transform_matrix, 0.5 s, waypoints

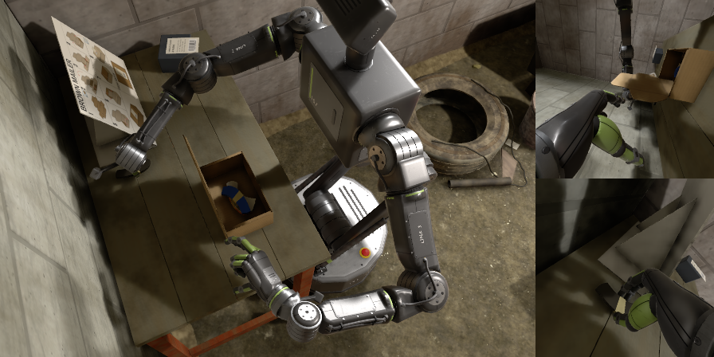R 626 -231 826, 0 -1 -100, 7 -100 1, 27, tips 14 21 125, 24 63 126, 6 63 126, -10 41 57, -22 41 52. L 469 254 989, 62 -55 -56, 27 82 -50, 96, tips 15 12 123, 24 -106 124, 6 -106 125, -10 -40 67, -22 -39 60. Base. Camera 512 595 1995, -19 -45 -87, -91 42 -2
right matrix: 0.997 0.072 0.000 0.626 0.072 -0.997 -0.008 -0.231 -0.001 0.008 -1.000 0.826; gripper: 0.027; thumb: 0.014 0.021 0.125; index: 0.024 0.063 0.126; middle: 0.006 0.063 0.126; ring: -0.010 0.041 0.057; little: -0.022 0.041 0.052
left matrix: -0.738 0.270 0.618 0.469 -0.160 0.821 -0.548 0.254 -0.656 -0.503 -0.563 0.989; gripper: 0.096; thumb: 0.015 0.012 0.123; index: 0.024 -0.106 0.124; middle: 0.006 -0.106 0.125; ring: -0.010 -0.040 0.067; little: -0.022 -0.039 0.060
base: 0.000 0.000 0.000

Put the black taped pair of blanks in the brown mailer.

right matrix: 0.997 0.082 -0.004 0.615 0.082 -0.997 -0.005 -0.220 -0.004 0.005 -1.000 0.916; gripper: 0.013; thumb: 0.016 0.037 0.122; index: 0.023 0.057 0.124; middle: 0.006 0.058 0.124; ring: -0.010 0.042 0.057; little: -0.021 0.042 0.051
left matrix: -0.736 0.275 0.619 0.468 -0.152 0.824 -0.546 0.254 -0.660 -0.496 -0.564 0.989; index: 0.024 -0.105 0.124; ring: -0.010 -0.040 0.066
